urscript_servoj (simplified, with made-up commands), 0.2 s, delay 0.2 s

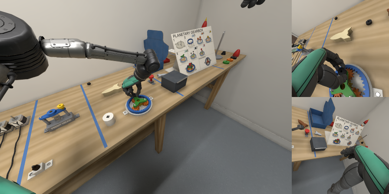R joints 137 41 -71 91 -90 101 -137, 520 -142 387, 0 1 -100, 99 16 0, 96, tips 15 -12 123, 21 106 124, 4 106 125, -13 107 122, -28 104 102. L joints 132 28 -124 92 89 -99 140, 572 205 58, 1 1 -100, -10 -100 -1, 16, tips 16 -30 124, 24 -61 125, 5 -61 124, -10 -43 56, -22 -42 51. Torso joints 141. Base. Camera 205 23 384, 72 23 -66, 25 -97 -7
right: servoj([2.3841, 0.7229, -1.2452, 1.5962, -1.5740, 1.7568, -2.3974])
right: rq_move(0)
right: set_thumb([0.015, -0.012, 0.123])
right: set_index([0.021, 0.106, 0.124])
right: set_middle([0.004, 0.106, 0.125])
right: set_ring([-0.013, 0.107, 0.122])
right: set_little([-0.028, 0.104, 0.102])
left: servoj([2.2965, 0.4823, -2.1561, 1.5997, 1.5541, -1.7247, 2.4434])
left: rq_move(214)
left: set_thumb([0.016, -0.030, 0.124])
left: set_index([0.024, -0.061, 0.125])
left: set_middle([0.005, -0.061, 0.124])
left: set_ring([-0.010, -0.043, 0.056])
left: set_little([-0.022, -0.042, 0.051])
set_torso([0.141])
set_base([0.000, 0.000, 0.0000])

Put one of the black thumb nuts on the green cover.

right: servoj([2.3826, 0.7222, -1.2463, 1.5961, -1.5751, 1.7556, -2.3974])
left: servoj([2.3795, 0.7785, -2.1779, 1.9615, 1.1874, -1.3500, 1.8118])
left: rq_move(254)
left: set_thumb([0.017, -0.056, 0.115])
left: set_index([0.022, -0.048, 0.120])
left: set_middle([0.006, -0.049, 0.119])
left: set_ring([-0.010, -0.044, 0.056])
set_base([0.000, 0.000, -0.0003])
